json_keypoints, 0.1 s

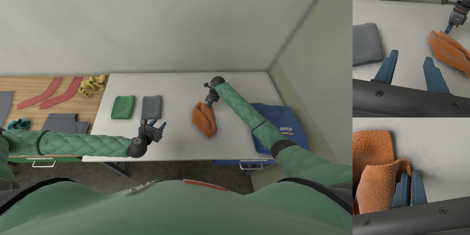R 752 -243 835, -6 5 -100, 74 -67 -8, 5. L 511 90 1005, 83 -38 -41, -42 -91 1, 44. Base. Head 0 58. Camera 130 1 1675, 52 0 -85, 0 -100 0
{"right": {"points": [759.2, -249.4, 954.3, 742.8, -235.0, 835.7, 761.0, -251.4, 833.7]}, "left": {"points": [411.3, 135.8, 1053.8, 497.3, 60.6, 1005.0, 524.1, 118.6, 1004.7]}, "base": [0.0, 0.0, 0.000], "head": [0.001, 1.013]}

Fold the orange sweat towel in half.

{"right": {"points": [757.8, -247.8, 952.0, 741.2, -233.8, 833.4, 758.9, -249.7, 831.4]}, "left": {"points": [411.6, 135.7, 1053.7, 497.5, 60.5, 1005.0, 524.3, 118.4, 1004.6]}, "head": [0.002, 1.013]}
